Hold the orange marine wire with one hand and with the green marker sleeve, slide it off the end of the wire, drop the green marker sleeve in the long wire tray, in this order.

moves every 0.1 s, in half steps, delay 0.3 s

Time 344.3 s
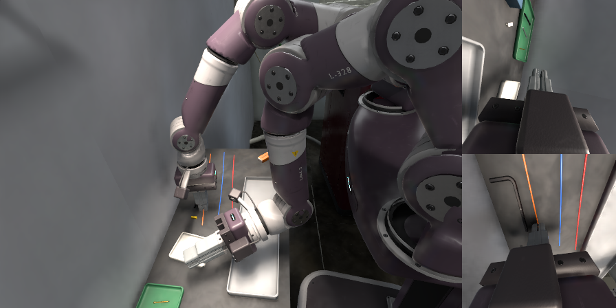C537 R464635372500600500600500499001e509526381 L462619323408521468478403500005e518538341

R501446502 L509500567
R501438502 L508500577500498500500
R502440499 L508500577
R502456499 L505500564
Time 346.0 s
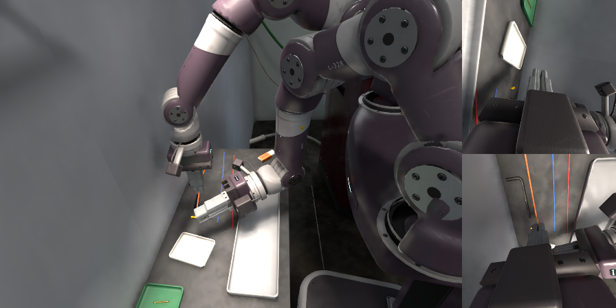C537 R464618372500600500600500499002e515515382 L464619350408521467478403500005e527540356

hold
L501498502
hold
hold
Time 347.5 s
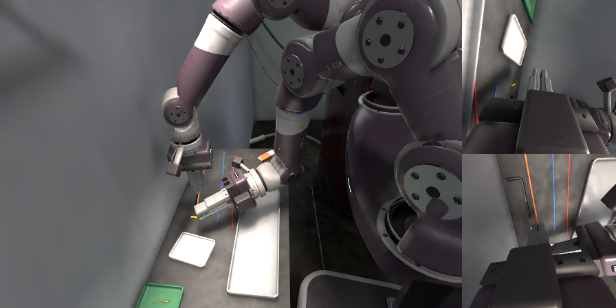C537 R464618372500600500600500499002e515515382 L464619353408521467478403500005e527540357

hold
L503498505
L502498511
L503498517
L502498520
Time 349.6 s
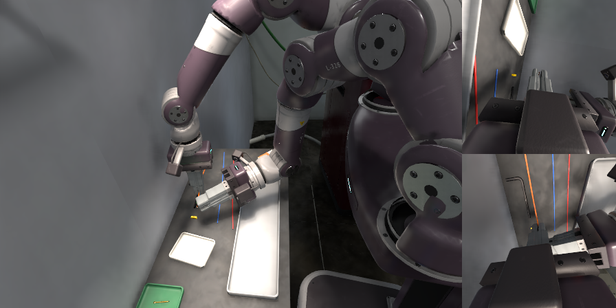C537 R464618372500600500600500499002e515515382 L464619358408521466478403500005e529541359

L502498460
L501498455
L501498451497498499500
L502498448498500501500
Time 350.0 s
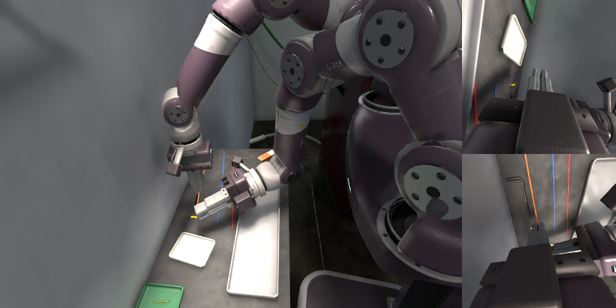C537 R464618372500600500600500499002e515515382 L464619352408521466477403500005e527540356

L503498450503502501500
L506498459513510495500
L508498467521520485500
R502498499 L515500475528528472500
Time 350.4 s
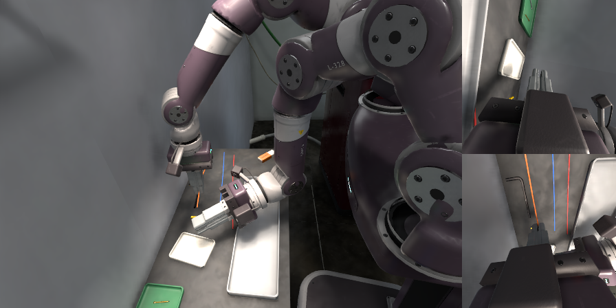C537 R464618372500600500600500499002e515515382 L464619343408521466477403501005e525539352

R502502499 L520502479529532459500
R502506499 L527502482524532451500
R503512501 L531504486517530446500
R501516502 L535506489508526447500
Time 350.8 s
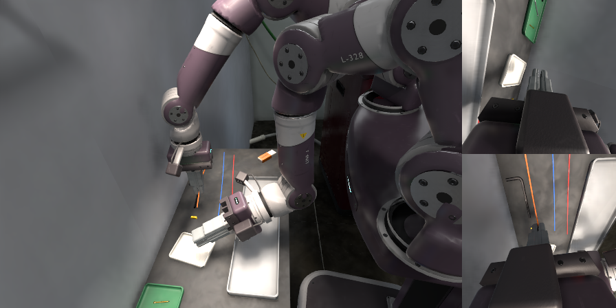C537 R464618372500600500600500499002e515515382 L466619334408534482467406491005e523530342

R501520502e496510500 L536506490500524449500e492434444
R501522502e495510499 L539508491491526450500e487442462
R503524501e492518498 L542510492487528450500
R503526501 L544510492484528449500
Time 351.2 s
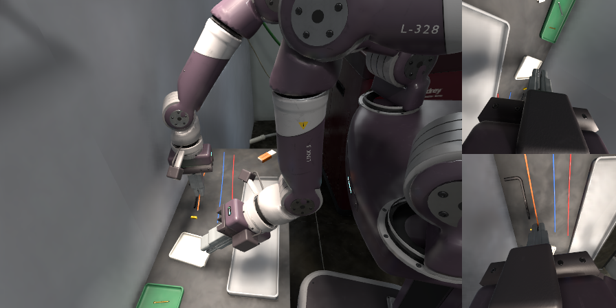C537 R464621372500600500600500499002e514517382 L472620331425566506434426490005e523513325

R502526499 L543510491482528450500
R503524501 L539508491483526456500
R503524501 L534510491484524461500
R501522502e496512500 L530512492485520467500e454496513
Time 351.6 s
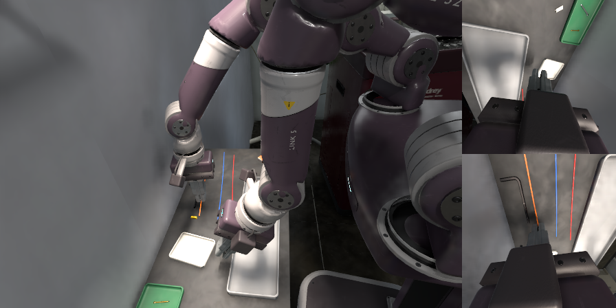C537 R464626372500600500600500499002e512520381 L481622329454588511412453510005e521504318

R501520502 L524518490486516473500
R501514502 L520526491489514478500
R502512499 L519532489492512479500
L515528491495510484500
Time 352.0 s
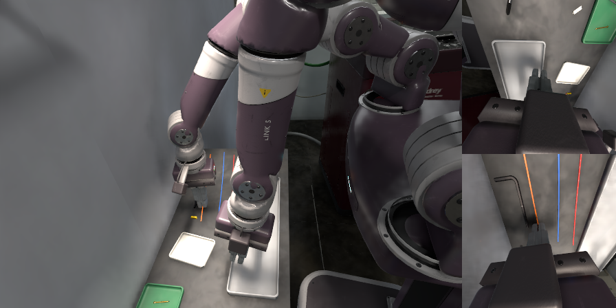C537 R464632372500600500600500499002e510524381 L488624327483598505406482529005e516501318

L512522493497506490500
R503498501 L508512498498504497500
L504504500
hold
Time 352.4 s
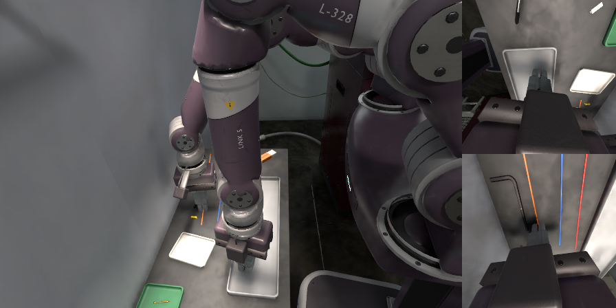C537 R464635372500600500600500499002e510526381 L492630324498600500408498538005e503504321

hold
L503498501500500500516
hold
hold
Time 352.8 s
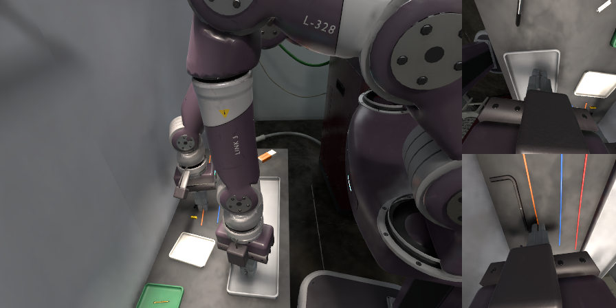C537 R464635372500600500600500499002e510526381 L492632324500600500408500540005e501505322

hold
hold
L501494502
L501490502
L503492501
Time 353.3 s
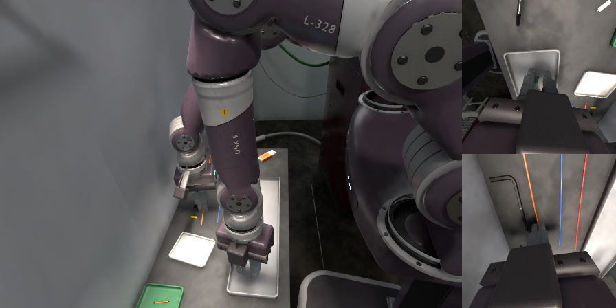C537 R464634372500600500600500499002e510526381 L492632324500600500408500540021e501505322

L502496499
hold
Le503502501
hold
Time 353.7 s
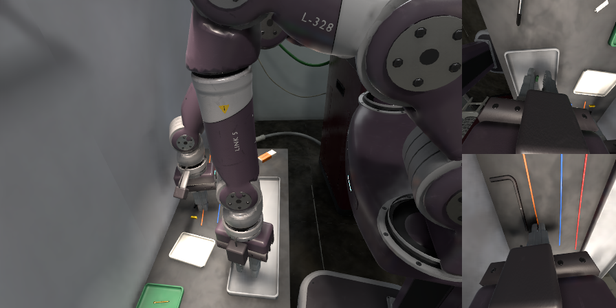C537 R464635372500600500600500499002e510526381 L492631324500600500408500540021e501504322

L504498500
Le501500502
Le501502502
hold
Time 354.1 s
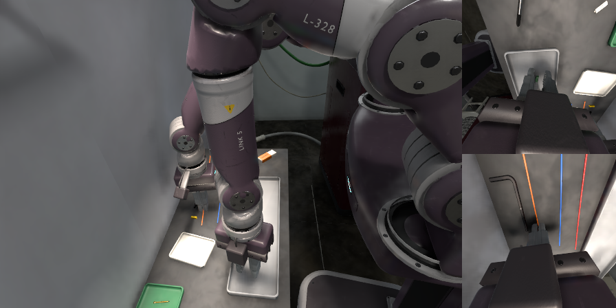C537 R464635372500600500600500499002e510526381 L492631324500600500408500540021e501504322

Le498502501
L503500501499500498500e500502500
Le501502502
L503498501
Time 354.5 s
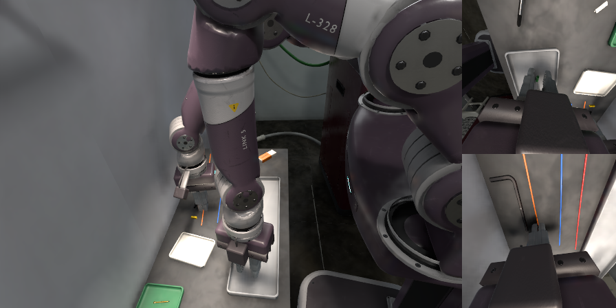C537 R464635372500600500600500499002e510526381 L492631324500600500408500540021e501504322

L504498500e501500502
Le506502499
R503498501500500500514 L503498501e504500500
R503496501500500500512 L503482501e506486499
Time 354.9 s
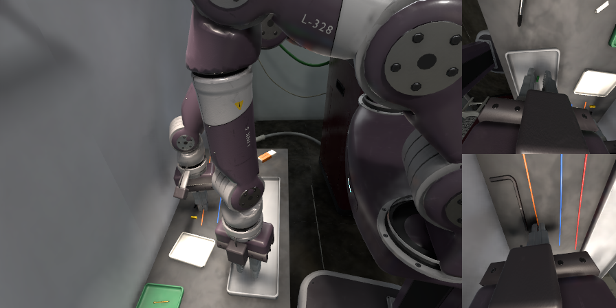C537 R464634372500600500600500499002e510526381 L493631324501600500408501540021e501504322

L503468501
L504458500
L509462499
L512462500498500501500e536468495
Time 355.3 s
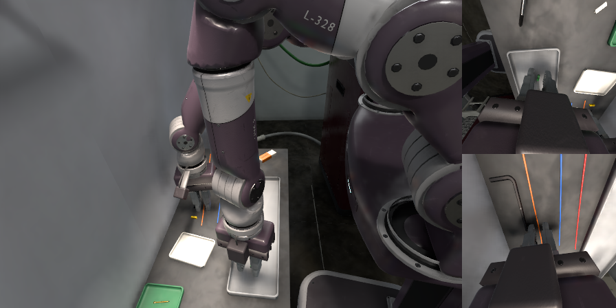C537 R464634372500600500600500499014e510526381 L493628324500600500408500540021e501503322

L513460499e549470492
L517458497497500502500
R500492500 L519452500
R501488502 L517464506
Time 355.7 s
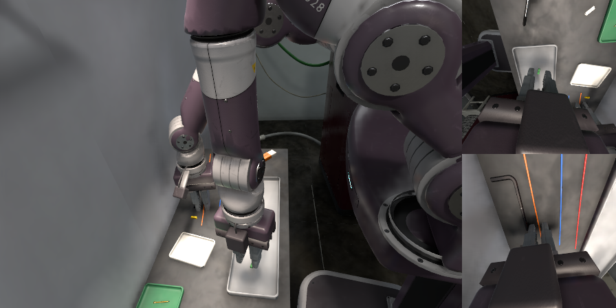C537 R464635372500600500600500499014e509525381 L493622324499600499408499540021e503495322

R503490501
hold
hold
hold
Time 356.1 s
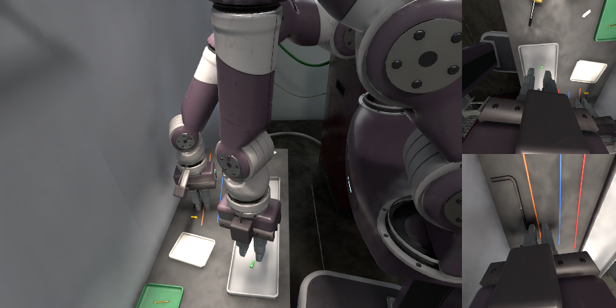C537 R464633372500600500600500499014e510525381 L495616323498600498408499540021e511491320

R504478500
R507456500
R515434498
R526424496
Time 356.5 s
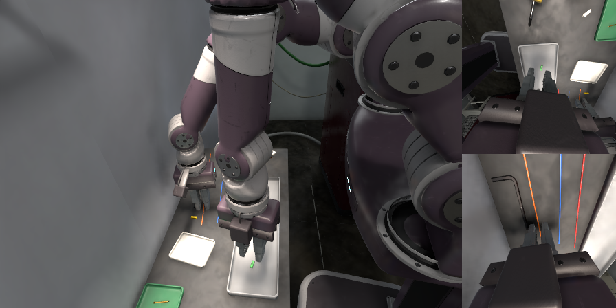C537 R464633372500600500600500499014e510525381 L495616323498600498408499540021e511491320

R535424496
R539430495
R535446496
R527464495
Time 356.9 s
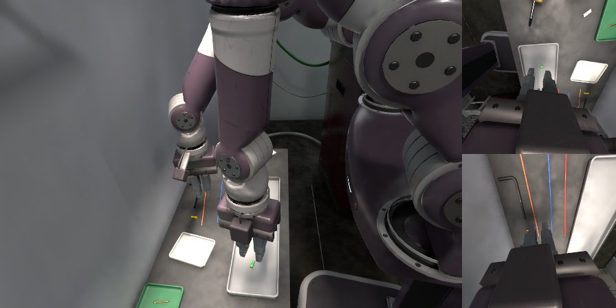C537 R467619371499600500600501499014e515515381 L495616323498600498408499540021e511491320

R517482497
hold
hold
R503498501
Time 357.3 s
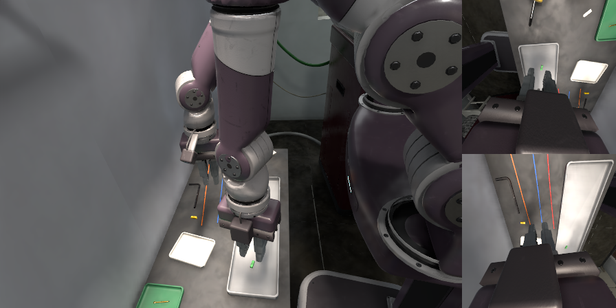C537 R473610370499600500600501499014e522505382 L495616323498600498408499540021e510491320

hold
hold
hold
hold
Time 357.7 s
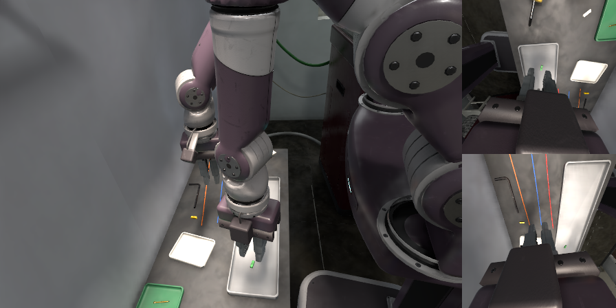C537 R474609370500600500600500499014e523504381 L495616323498600498408499540021e511491320

hold
hold
hold
hold
